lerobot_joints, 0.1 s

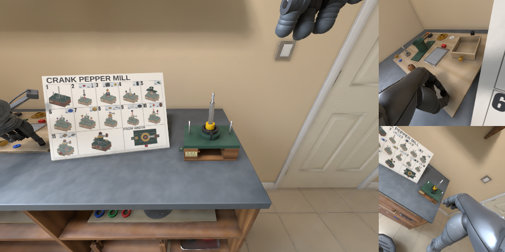R joints 169 27 -77 89 -61 115 -108, 304 -87 386, -3 0 -100, 100 0 -3, 96, tips 15 -12 123, 21 106 124, 4 106 125, -13 107 122, -28 104 102. L joints -38 123 43 63 85 -57 72, 647 587 43, 22 -13 -97, -49 -87 0, 3, tips 15 -35 124, 15 -61 125, 7 -44 69, -10 -40 62, -21 -40 56. Torso joints 133. Base. Head 0 17. Camera 215 2 368, 86 0 -52, 0 -100 0
{"right_j1.pos": 169.4, "right_j2.pos": 26.9, "right_j3.pos": -76.5, "right_j4.pos": 88.7, "right_j5.pos": -61.4, "right_j6.pos": 115.5, "right_j7.pos": -108.3, "right_grip.pos": 100, "right_thumb_x.pos": 15.0, "right_thumb_y.pos": -12.0, "right_thumb_z.pos": 123.1, "right_index_x.pos": 21.1, "right_index_y.pos": 105.6, "right_index_z.pos": 124.2, "right_middle_x.pos": 4.0, "right_middle_y.pos": 106.3, "right_middle_z.pos": 125.3, "right_ring_x.pos": -12.5, "right_ring_y.pos": 106.7, "right_ring_z.pos": 121.6, "right_little_x.pos": -28.1, "right_little_y.pos": 104.4, "right_little_z.pos": 102.2, "left_j1.pos": -38.4, "left_j2.pos": 122.6, "left_j3.pos": 42.9, "left_j4.pos": 63.2, "left_j5.pos": 85.3, "left_j6.pos": -57.2, "left_j7.pos": 71.7, "left_grip.pos": 3, "left_thumb_x.pos": 15.4, "left_thumb_y.pos": -34.6, "left_thumb_z.pos": 123.9, "left_index_x.pos": 15.4, "left_index_y.pos": -61.5, "left_index_z.pos": 124.8, "left_middle_x.pos": 6.8, "left_middle_y.pos": -44.2, "left_middle_z.pos": 69.2, "left_ring_x.pos": -9.7, "left_ring_y.pos": -40.1, "left_ring_z.pos": 61.9, "left_little_x.pos": -21.1, "left_little_y.pos": -40.2, "left_little_z.pos": 55.7, "t1.pos": 133.4, "forward.pos": 0.0, "left.pos": 0.0, "turn_left.pos": 0.0, "pan.pos": -0.1, "tilt.pos": 17.0}

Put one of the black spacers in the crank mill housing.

{"right_j1.pos": 169.4, "right_j2.pos": 27.0, "right_j3.pos": -76.5, "right_j4.pos": 88.8, "right_j5.pos": -61.3, "right_j6.pos": 115.5, "right_j7.pos": -108.3, "right_grip.pos": 100, "right_thumb_x.pos": 14.9, "right_thumb_y.pos": -12.0, "right_thumb_z.pos": 123.1, "right_index_x.pos": 21.1, "right_index_y.pos": 105.6, "right_index_z.pos": 124.3, "right_middle_x.pos": 3.9, "right_middle_y.pos": 106.3, "right_middle_z.pos": 125.3, "right_ring_x.pos": -12.6, "right_ring_y.pos": 106.7, "right_ring_z.pos": 121.6, "right_little_x.pos": -28.2, "right_little_y.pos": 104.3, "right_little_z.pos": 102.2, "left_j1.pos": -36.9, "left_j2.pos": 123.4, "left_j3.pos": 43.5, "left_j4.pos": 61.8, "left_j5.pos": 86.4, "left_j6.pos": -59.2, "left_j7.pos": 69.8, "left_grip.pos": 0, "left_thumb_x.pos": 16.0, "left_thumb_y.pos": -43.7, "left_thumb_z.pos": 121.0, "left_index_x.pos": 16.5, "left_index_y.pos": -52.6, "left_index_z.pos": 122.2, "left_middle_x.pos": 6.8, "left_middle_y.pos": -44.2, "left_middle_z.pos": 66.3, "left_ring_x.pos": -9.8, "left_ring_y.pos": -40.1, "left_ring_z.pos": 58.9, "left_little_x.pos": -20.6, "left_little_y.pos": -40.6, "left_little_z.pos": 53.8, "t1.pos": 133.5, "forward.pos": 0.0, "left.pos": 0.0, "turn_left.pos": 0.0, "pan.pos": 0.0, "tilt.pos": 17.2}
